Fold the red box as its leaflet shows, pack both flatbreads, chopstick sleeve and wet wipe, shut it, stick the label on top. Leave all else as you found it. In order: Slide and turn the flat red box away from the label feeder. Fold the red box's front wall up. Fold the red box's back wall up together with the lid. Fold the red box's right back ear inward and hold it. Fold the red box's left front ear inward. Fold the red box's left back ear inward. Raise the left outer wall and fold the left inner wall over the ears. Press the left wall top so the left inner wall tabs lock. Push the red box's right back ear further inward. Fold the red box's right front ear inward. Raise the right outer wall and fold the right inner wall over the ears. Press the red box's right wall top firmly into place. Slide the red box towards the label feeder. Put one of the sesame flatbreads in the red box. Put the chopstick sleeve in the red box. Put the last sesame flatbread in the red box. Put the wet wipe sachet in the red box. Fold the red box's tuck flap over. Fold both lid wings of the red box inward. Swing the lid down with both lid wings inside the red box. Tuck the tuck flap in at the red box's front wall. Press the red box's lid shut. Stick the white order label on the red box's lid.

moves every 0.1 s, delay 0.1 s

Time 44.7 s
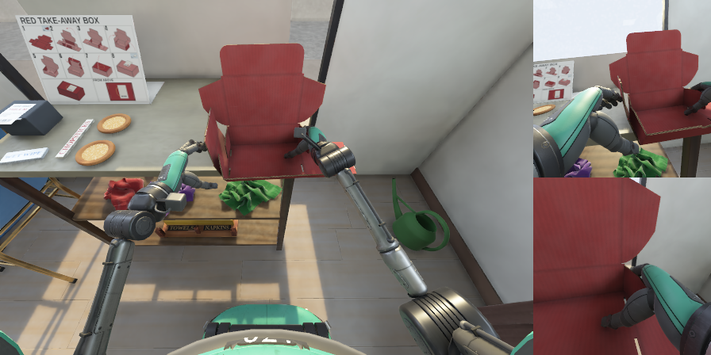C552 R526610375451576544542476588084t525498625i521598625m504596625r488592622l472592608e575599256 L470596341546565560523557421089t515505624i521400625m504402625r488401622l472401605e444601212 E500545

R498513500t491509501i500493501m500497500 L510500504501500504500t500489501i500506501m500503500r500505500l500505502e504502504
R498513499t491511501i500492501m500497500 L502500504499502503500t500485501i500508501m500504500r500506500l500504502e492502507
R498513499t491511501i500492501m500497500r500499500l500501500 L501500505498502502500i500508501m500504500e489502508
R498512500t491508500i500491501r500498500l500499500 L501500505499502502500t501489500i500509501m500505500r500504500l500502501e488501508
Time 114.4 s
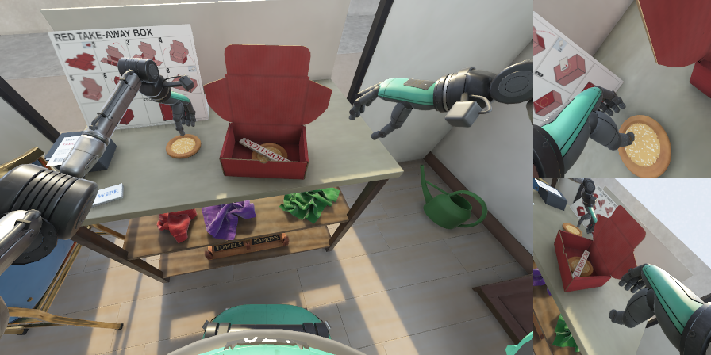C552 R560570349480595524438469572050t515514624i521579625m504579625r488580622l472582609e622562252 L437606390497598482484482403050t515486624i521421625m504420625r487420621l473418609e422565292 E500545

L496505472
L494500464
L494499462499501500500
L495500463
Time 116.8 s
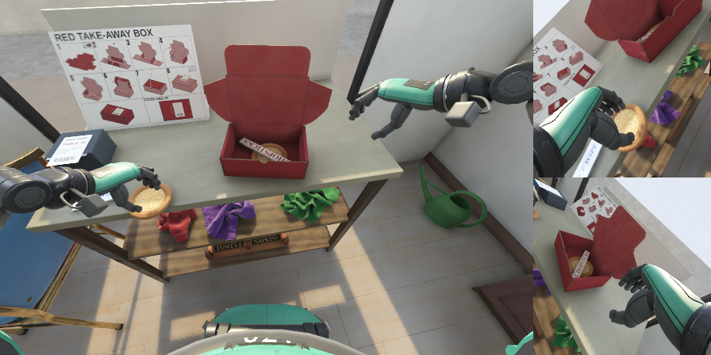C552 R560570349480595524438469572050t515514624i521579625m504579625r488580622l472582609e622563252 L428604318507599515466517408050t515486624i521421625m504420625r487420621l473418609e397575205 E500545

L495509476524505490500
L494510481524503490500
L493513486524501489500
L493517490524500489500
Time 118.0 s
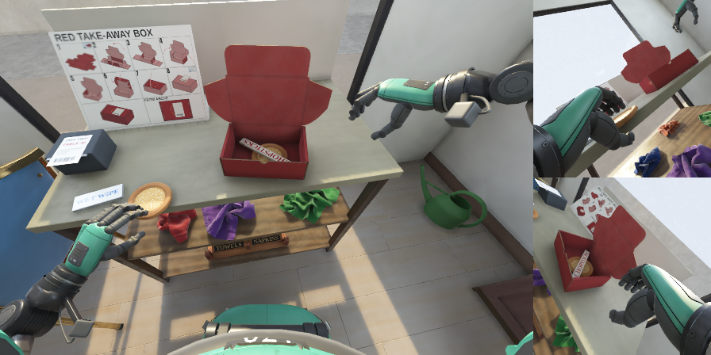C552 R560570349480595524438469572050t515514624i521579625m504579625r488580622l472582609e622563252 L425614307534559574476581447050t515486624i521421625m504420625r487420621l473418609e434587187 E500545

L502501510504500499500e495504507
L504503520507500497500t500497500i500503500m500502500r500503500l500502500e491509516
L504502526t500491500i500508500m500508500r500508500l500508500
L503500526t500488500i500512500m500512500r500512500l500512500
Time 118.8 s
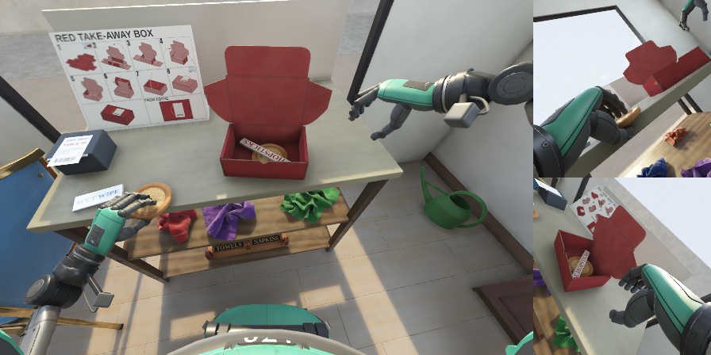C552 R560570349480595524438469572050t515514624i521579625m504579625r488580622l472582609e622563252 L427615318535553577478585451022t516475626i521438625m504437625r487438622l473435609e430591195 E500545

L499498499t498492499m500503500l500503500
L499498499t498494499m500501500r500506500l500507500
L498497499t498494498i500502499m500501499r500506500l500507500
L498497499t498495499i499500500m500501500r500499500l500499500
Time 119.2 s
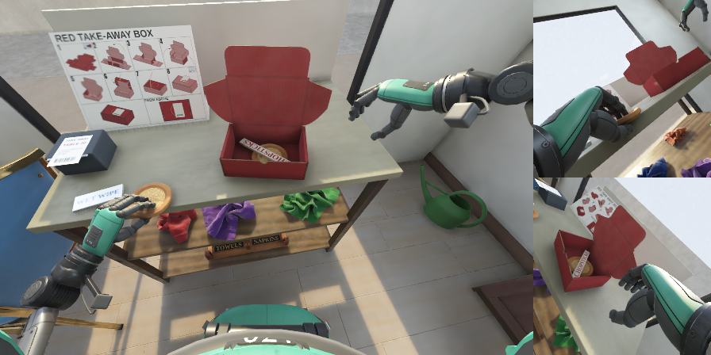C552 R560570349480595524438469572050t515514624i521579625m504579625r488580622l472582609e622563252 L426614317535553577478585451014t517470625i521441625m504440625r487443622l473441609e430591195 E500545

L499498498t498495499i500499500
L499498498t497495499
Lt498495499l500499500
Lt498496499
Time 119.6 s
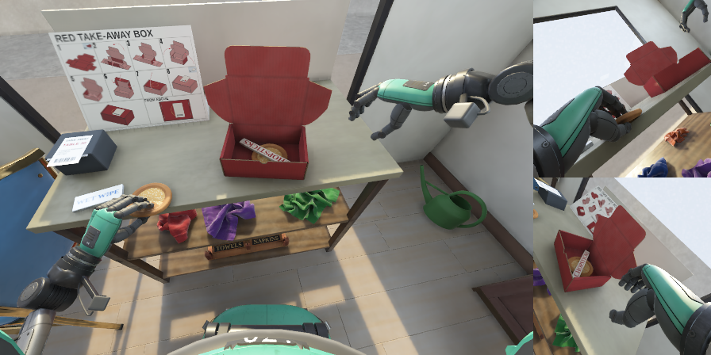C552 R560571349480595524438469572050t515514624i521579625m504579625r488580622l472582609e622563252 L426613316535553577478585452010t516466624i521441625m504441625r487441622l473438609e430591194 E500545

hold
hold
hold
L500492503497500502500
L501485506493500503500
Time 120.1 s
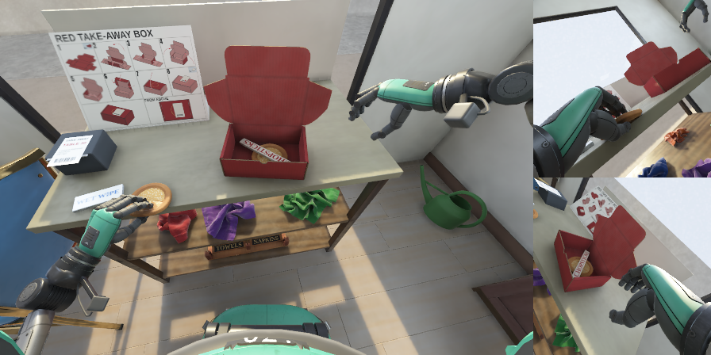C552 R560571349480595524438469572050t515514624i521579625m504579625r488580622l472582609e622563252 L426613316535554577478584451009t515465624i521441625m504441625r487441622l473438609e429590193 E500545

L502481507492500504500
L502481507490501504500t500499500
L503475512486503507500t501501500e443469506
L504467519483505509500t501502500e427457521
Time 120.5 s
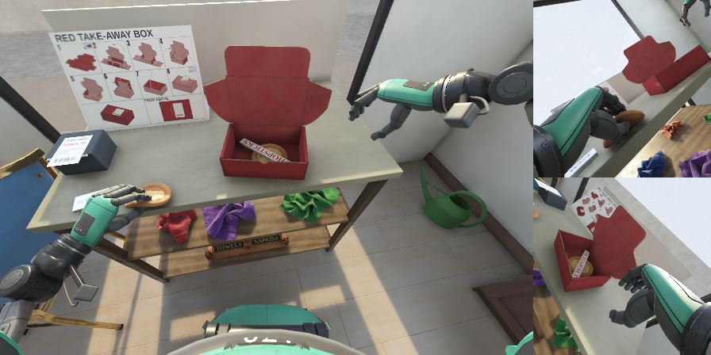C552 R560571349480595524438469572050t515514624i521579625m504579625r488580622l472582609e622563252 L426605319532566568472575440008t514464624i521441625m504441625r487441622l473438609e411581193 E500545

L506459522481508511500e426451537
L506454522480510512500e436449549
L506451520481512512500e449449556
L506448517482514512500t500500501
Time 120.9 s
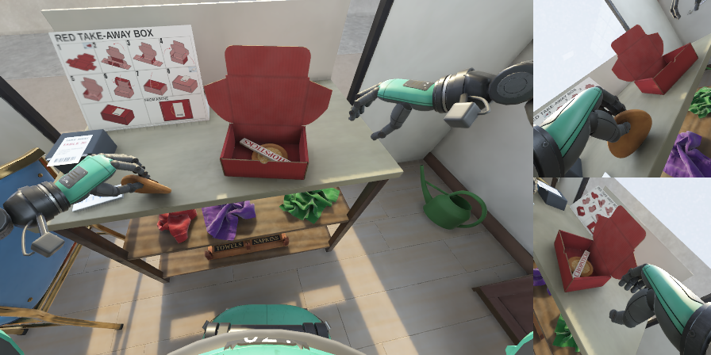C552 R560570349480595524438469572050t515514624i521579625m504579625r488580622l472582609e622563252 L428588328526587543452550428010t515466624i521441625m504441625r487441622l473438609e384559213 E500545

L513451517484516512500
L523457521487517511500t501499500
L535473526492517508500
L544489528496516505500e509425562
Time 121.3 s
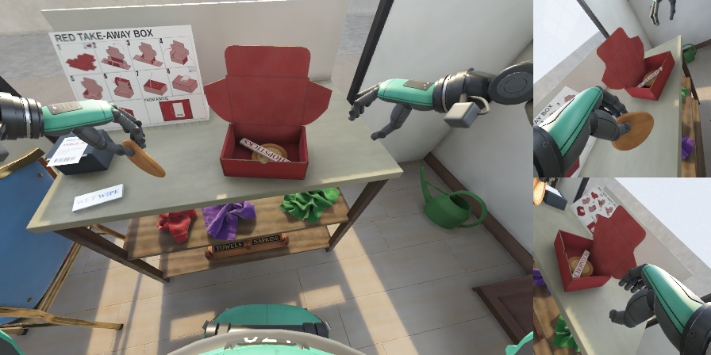C552 R560570349480595524438469572050t515514624i521579625m504579625r488580622l472582609e622563252 L435568336518597517429525434010t515466625i521441625m504441625r487441622l473438609e376530240 E500545

L548498529498514502500t500499500e520443560
L550500529499514501500e526463558
L550500530500514501500
L550501529500513501500
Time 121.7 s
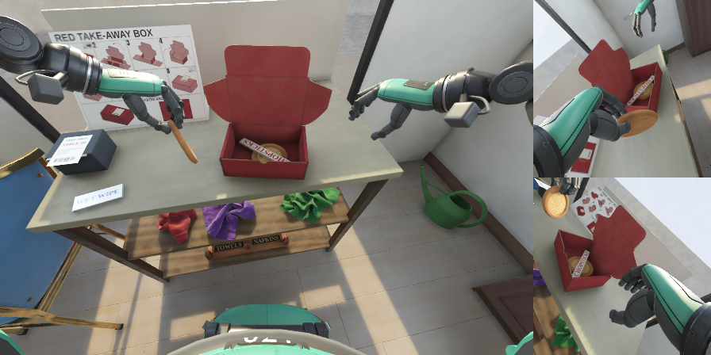C552 R560570349480595524438469572050t515514624i521579625m504579625r488580622l472582609e622563252 L456566348516598509415519450010t515466625i521441625m504441625r487441622l473438609e386510266 E500545

L552502526500513500500t500499499
L553503522501512498500
L554503516502510496500t499499499
L555504512502509495500t499499500
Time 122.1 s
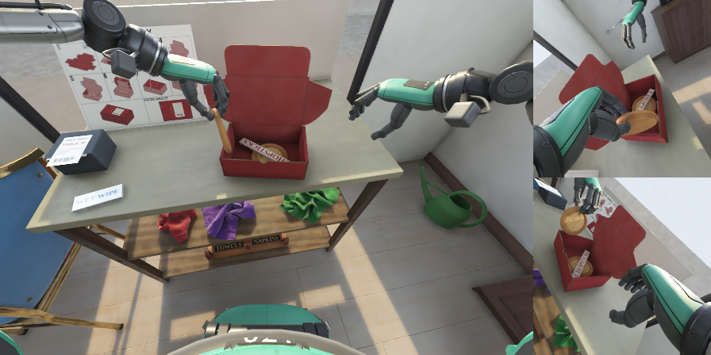C552 R560570349480595524438469572050t515514624i521579625m504579625r488580622l472582609e622563252 L478567359518598506408519467009t516465624i521441625m504441625r487441622l473438609e402510285 E500545

L555504509502509495500
L554504508502508494500
L537503505502505495500
L515502502
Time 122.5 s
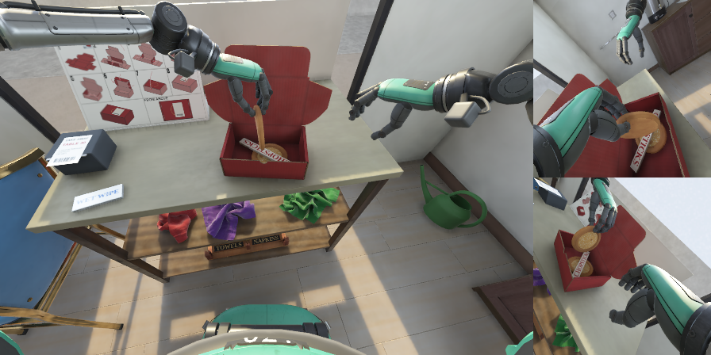C552 R560570349480595524438469572050t515514624i521579625m504579625r488580622l472582609e622563252 L502568362526597504406526479009t515465624i521441625m504441625r487441622l473438609e415515295 E500545

hold
hold
hold
hold
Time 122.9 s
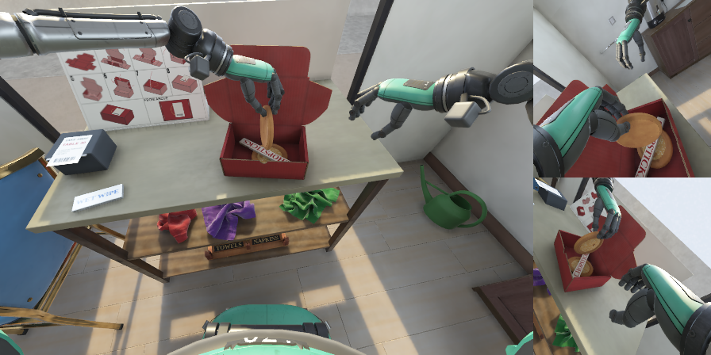C552 R560570349480595524438469572050t515514624i521579625m504579625r488580622l472582609e622563252 L503568363527596505406527480009t515465624i521441625m504441625r487441622l473438609e415515296 E500545

hold
hold
hold
Lt501500500
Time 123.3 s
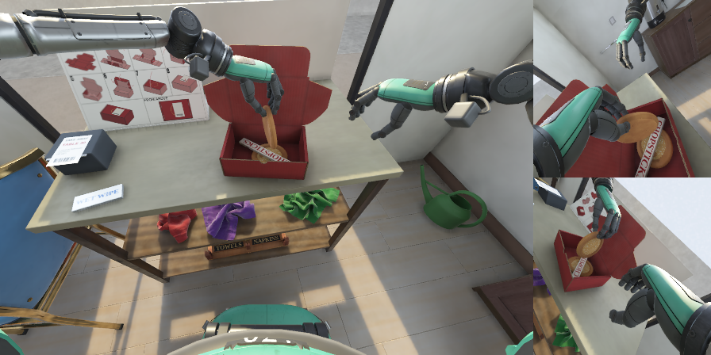C552 R560570349480595524438469572050t515514624i521579625m504579625r488580622l472582609e622563252 L503568363527596505406527480009t515465624i521441625m504441625r487441622l473438609e415515296 E500545

hold
hold
hold
hold
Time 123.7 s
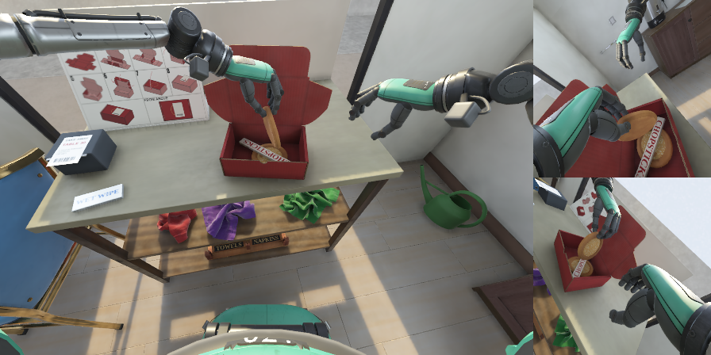C552 R560570349480595524438469572050t515514624i521579625m504579625r488580622l472582609e622563252 L503569363527596505406527480009t515465624i521441625m504441625r487441622l473438609e415515295 E500545

hold
hold
Lt499500500
hold
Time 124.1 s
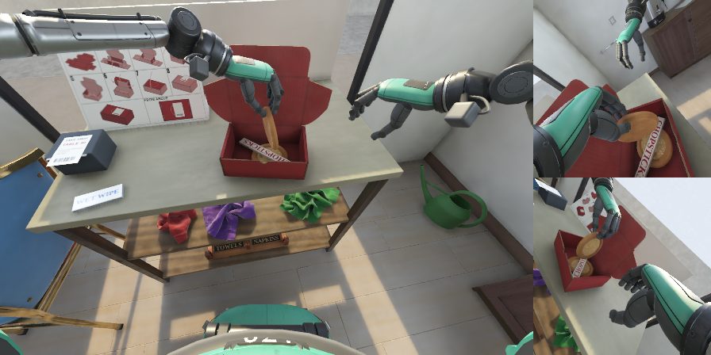C552 R560570349480595524438469572050t515514624i521579625m504579625r488580622l472582609e622563252 L503569363527596505406527480009t515465624i521441625m504441625r487441622l473438609e415515295 E500545

hold
hold
Lt500499500
hold
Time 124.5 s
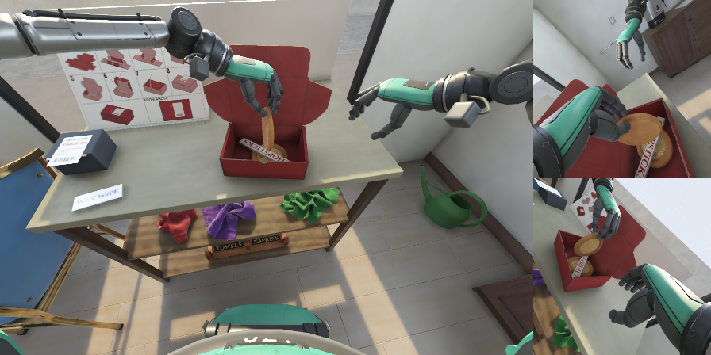C552 R560570349480595524438469572050t515514624i521579625m504579625r488580622l472582609e622563252 L503569363527596505406527480010t515466625i521441625m504441625r487441622l473438609e415515295 E500545

hold
hold
hold
Lt500501500
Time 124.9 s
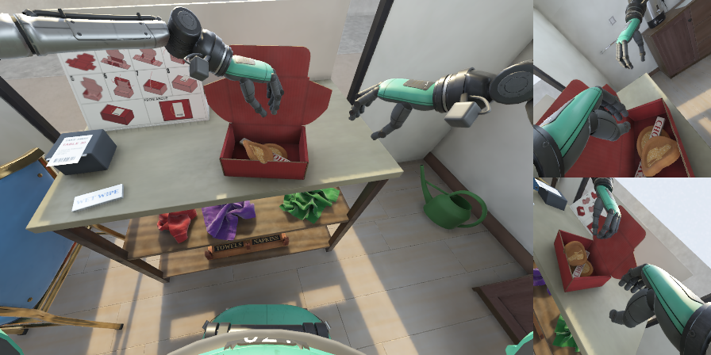C552 R560570349480595524438469572050t515514624i521579625m504579625r488580622l472582609e622563252 L503568363527596505406527480009t515465625i521441625m504441625r487441622l473438609e415515296 E500545

hold
hold
hold
hold
L496499500500500501500
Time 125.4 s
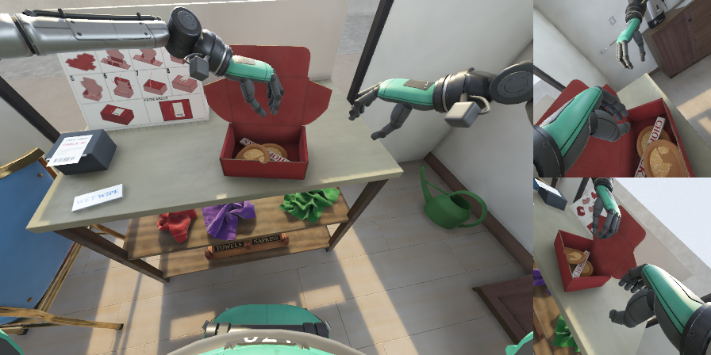C552 R560570349480595524438469572050t515514624i521579625m504579625r488580622l472582609e622563252 L503568363527596505406527480010t515466625i521441625m504441625r487441622l473438609e415515296 E500545

L489499501500499502500
L478498503501497504500
L467497505501495506500e485495491
L456495505501494507500e479497486
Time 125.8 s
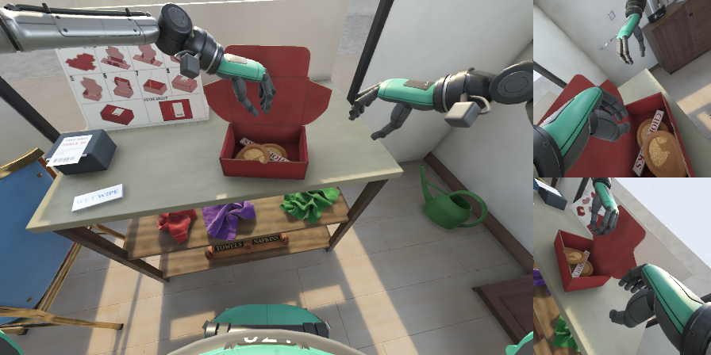C552 R560570349480595524438469572050t515514624i521579625m504579625r488580622l472582609e622563252 L494568364521597507405522476010t515466625i521441625m504441625r487441622l473438609e411513293 E500545

L446495504500492509500e476494481
L437493503500490510500e474492477
L428495500500488511500e472493473
L422494497500485512500e470496469
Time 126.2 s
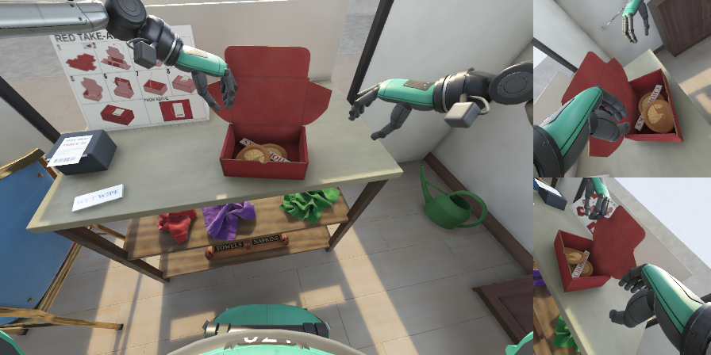C552 R560570349480595524438469572050t515514624i521579625m504579625r488580622l472582609e622563252 L467566365506599510408509462010t515466625i521441625m504441625r487441622l473438609e399511283 E500545

L417494492499483512500e469499464
L413495486499481511500e469503460
L413498480498479511500e470507455
L415500475498477510500e473513454
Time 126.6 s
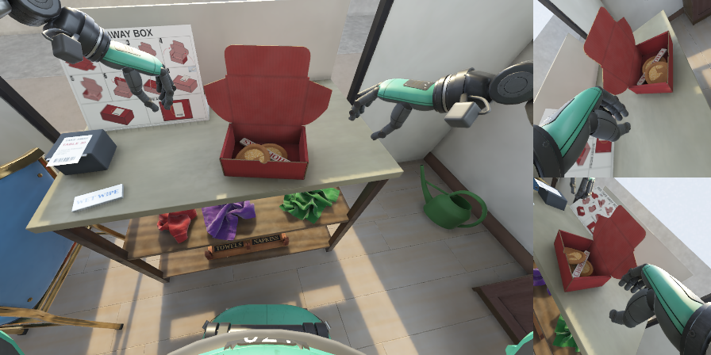C552 R560570349480595524438469572050t515514624i521579625m504579625r488580622l472582609e622563252 L429564359488599507422495438010t515466625i521441625m504441625r487441622l473438609e386512265 E500545

L420505471498476508500
L426509468498475506500
L434512466498474505500
L444517465499474504500
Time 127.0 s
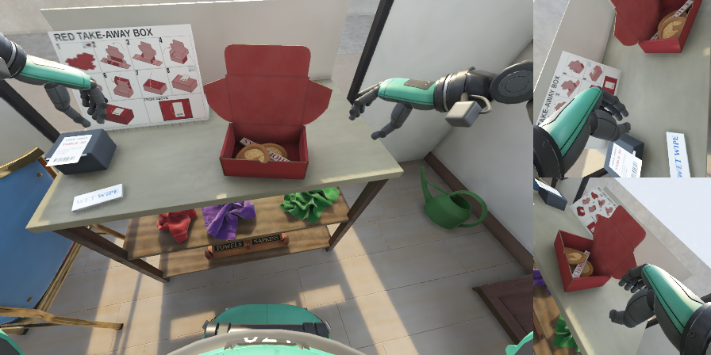C552 R560570349480595524438469572050t515514624i521579625m504579625r488580622l472582609e622563252 L397568345479598498451488414010t515466625i521441625m504441625r487441622l473438609e377524245 E500545

L455520467500475502500
L466522471500475500500e500544468
L476523475501476499500e505547476
L486523481502478498500e510550482
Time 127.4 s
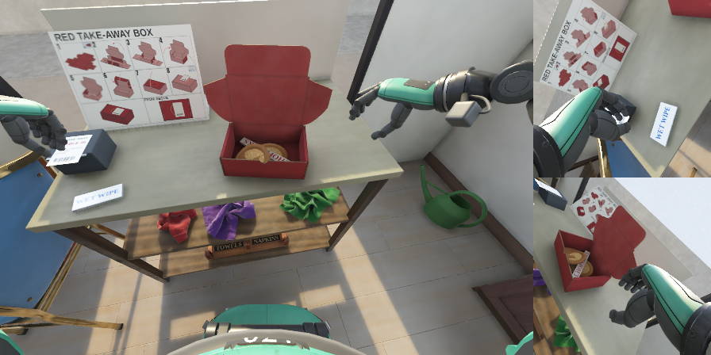C552 R560570349480595524438469572050t515514624i521579625m504579625r488580622l472582609e622563252 L382578332481598492485489402010t515466625i521441625m504441625r487441622l473438609e376544231 E500545

L494521486503479497500e513547487
L501518490504480496500e516543492
L506516493504482496500e518541496
L509512497504484496500e518536500
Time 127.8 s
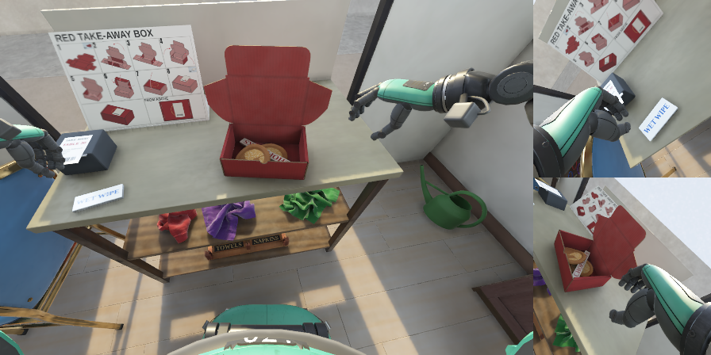C552 R560570349480595524438469572050t515514624i521579625m504579625r488580622l472582609e622563252 L382586327490599493514494401010t515466625i521441625m504441625r487441622l473438609e383564227 E500545

L510510500504486496500e518532503
L511506502504489496500e517527505
L511504502504491496500e515522505
L509503502503492497500e513517505
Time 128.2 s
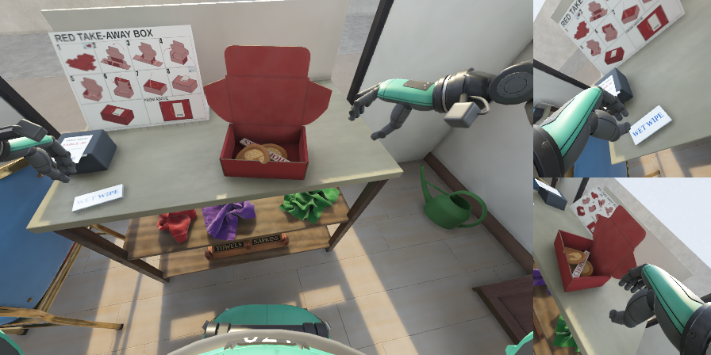C552 R560570349480595524438469572050t515514624i521579625m504579625r488580622l472582609e622563252 L387590328497600498532499405010t515466625i521441625m504441625r487441622l473438609e390576229 E500545

L507502502502494498500e510512504
L505500501502497498500e506507503
L503500500501499499500e503504501
hold
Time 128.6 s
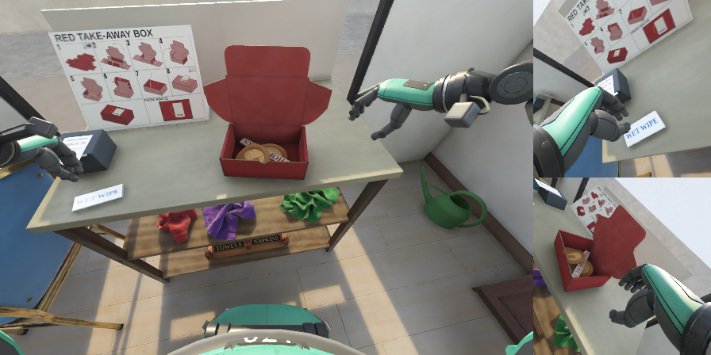C552 R560570349480595524438469572050t515514624i521579625m504579625r488580622l472582609e622563252 L389590328500600500537500407010t515466625i521441625m504441625r487441622l473438609e393579230 E500545

hold
hold
R479505503500494501500t500504500i500497500m500497500r500496500l500497500 L499503500t500503500i500497500m500497500r500496500l500497500
R457510507500488501500t500506500i500495500m500495500r500495500l500495500 L499505501t500509500i500491500m500491500r500491500l500492500
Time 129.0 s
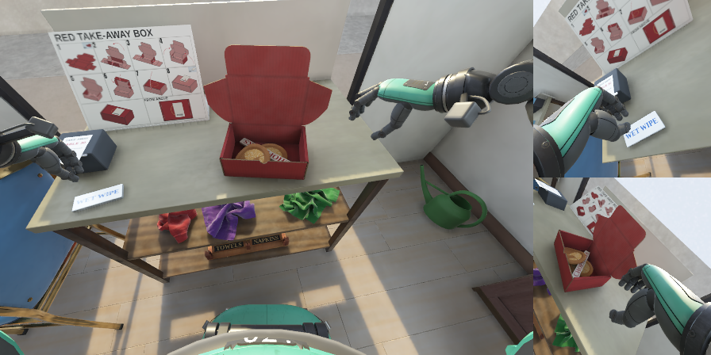C552 R557571349478595523435469570049t515515624i521579625m504578625r488579622l472581609e621564254 L389590329500600500537500407011t515466625i521440625m504440625r487440622l473438609e393580230 E500545

R448512510500485501500i500495500m500495500r500495500l500495500 L499507501t500514500i500486500m500486500r501487500l500490500
R448512510501485501500t500504500i500495500m500495500r500495500l500495500 L499507501t500516500i500484500m500484500r501489500l500487500
R448512508501485501500t500504500i500498500m500499500 L500507501t500517500i500483500m500483500r500484500l500482500
R448512508501485501500t501515497i499492499m500496499 L500506500t500515500i500486500m500486500r500486500l500484500
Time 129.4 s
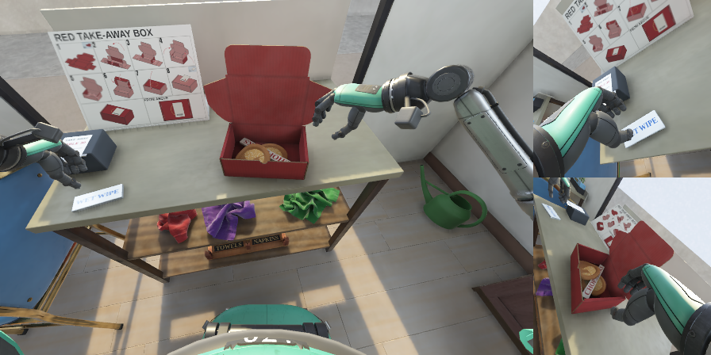C552 R534576353473595518422468553037t516521625i521573625m504572625r488572622l472574609e609571268 L389594329500600500537500407048t515484625i521421625m504421625r488424622l473420610e394580229 E500545

R449513509501485502500t500501500i500499500m500499500 L500506500r500489500
R450516508501485502500 L500506501l500497499
R456524505501484503500t499494501 L500506501
R463534501502483505500 L499507500499499500500
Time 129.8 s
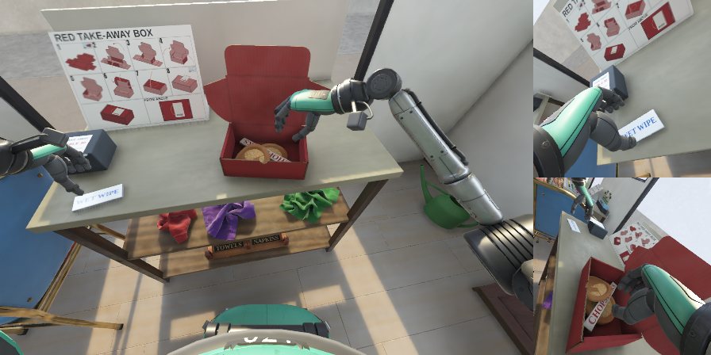C552 R512584356467594511412465533033t515523624i521571625m504571625r488572622l472574609e594575279 L389596329500600500537500407066t515494625i521413625m504413625r488413622l473411609e395581228 E500545

R475543500503487507500 L500507500
R485546499502491508500 L500505501
R494530499 L500503500
R498510499501499502500
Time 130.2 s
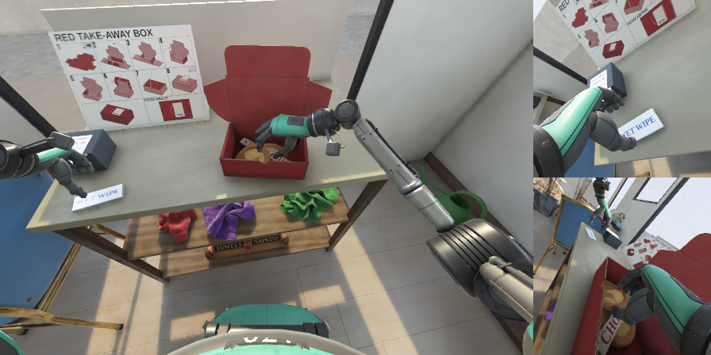C552 R504601355457590508412456519034t515522624i521572625m504571625r488572622l472574609e586582277 L388599329500600499538499408066t515494625i521413625m504413625r488413622l473411609e395581228 E500545

R500500500501500500500
hold
R500501499
R498510497500500501500
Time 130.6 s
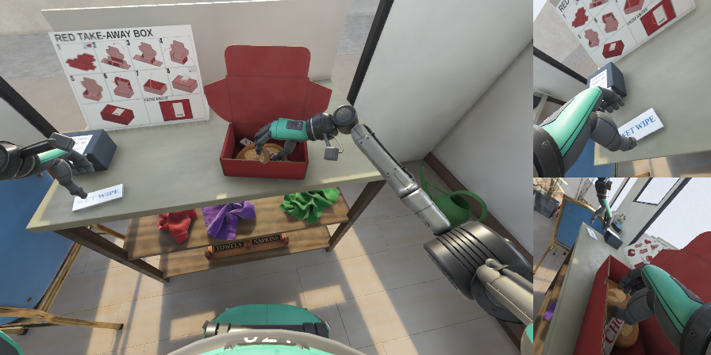C552 R504601355457590509412456518034t515523624i521572625m504571625r488572622l472574609e586582277 L388599329500600499538499407066t515494625i521413625m504413625r488413622l473411609e395581228 E500545

R496518495500500502500
R491515498501500504500
R486506501501500506500
R481500504501500504500
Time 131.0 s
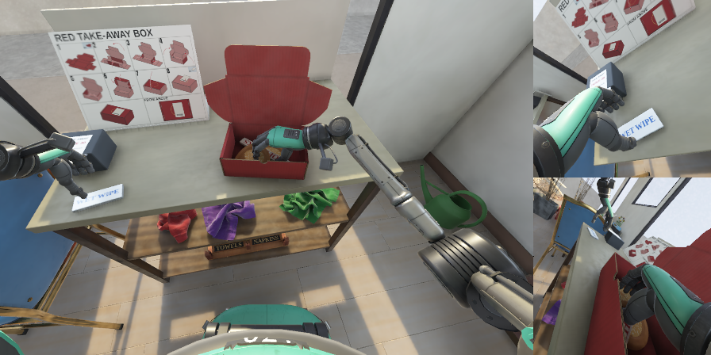C552 R500607354452587509415451518034t515522624i521572625m504571625r488572622l472574609e583585275 L388599329500600499538499407066t515494625i521413625m504413625r488413622l473411609e395581228 E500545

R479497505t500503500i500497500m500497500r500497500l500497500
R482493505500498500500t500509500i500492500m500492500r500491500l500492500
R488489504500497500500t500512500i500488500m500488500r500488500l500488500
R492486504t500507500i500494500m500495500r500494500l500494500
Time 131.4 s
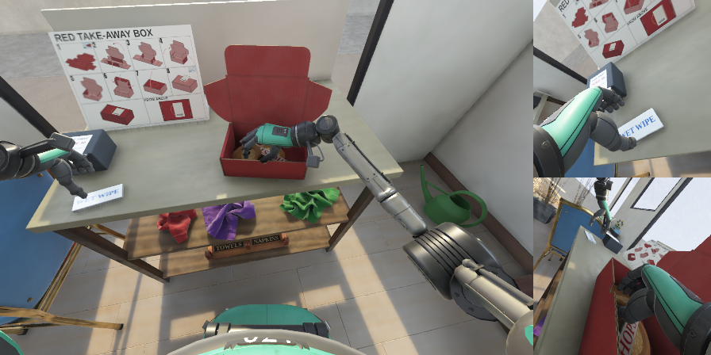C552 R492604356451587508415450515019t515529625i521564626m504563626r488563622l472566609e578584279 L388599329500600499538499407066t515494625i521413625m504413625r488413622l473411609e396581228 E500545

R493486503t500503499r500495500l500494500
R494486503t500501500i500497500m500497500l500498500
R494488503t499500500i500499500m500499500r500496500l500496500
R495489502t500502499i500498499r500496500l500496500
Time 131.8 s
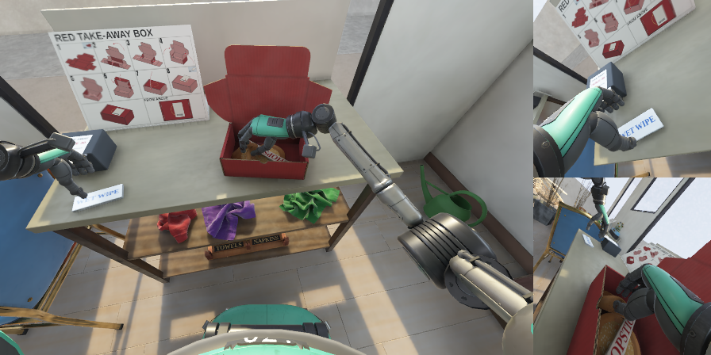C552 R490598358451587508415450515013t515532624i521560626m504560626r488558622l472561609e576582282 L388599329500600499538499407066t515494625i521413625m504413625r488413622l473411609e395581228 E500545

R496491501t500502500i500498500m500498500r500500499l500499500
R497494501i500499500m500499500r500499500l500499500
R498497501t500501500r500498500l500498500
Rt500501500i500499500m500499500r500501500l500502500
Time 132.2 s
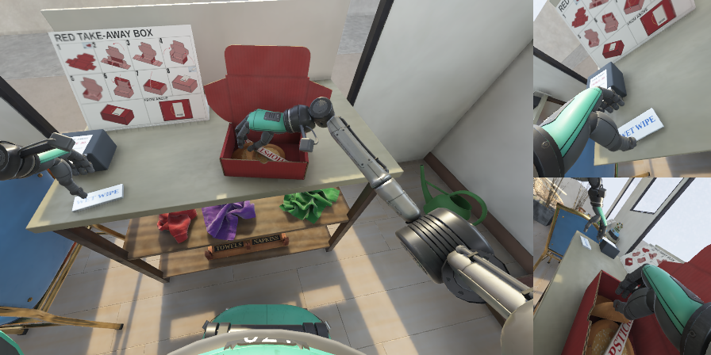C552 R488596358451587508415450515010t515534624i521559625m504559625r488556622l472558609e575581283 L388599329500600499538499407066t515494625i521413625m504413625r488413622l473411609e395581228 E500545

R500499500t500502500r500498500l500498500
Rr500498500l500497500
Rr500502500l500502500
hold
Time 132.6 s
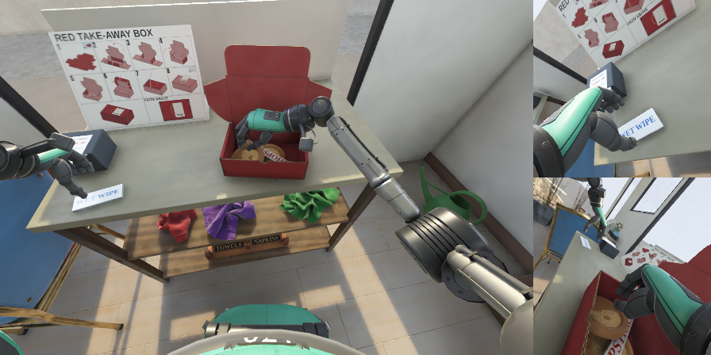C552 R488595358451587508415450515007t515536624i521558625m504558625r488555622l472557609e575581283 L388599329500600499538499407066t515494625i521413625m504413625r488413622l473411609e395581228 E500545

hold
R500493497497514495500t500494500i500506500m500506500r500507500l500507500
R499485495494528489500t500488500i500512500m500511500r500512500l500508500
R499481493494534489500t500484500i500516500m500515500r500511500l500515500
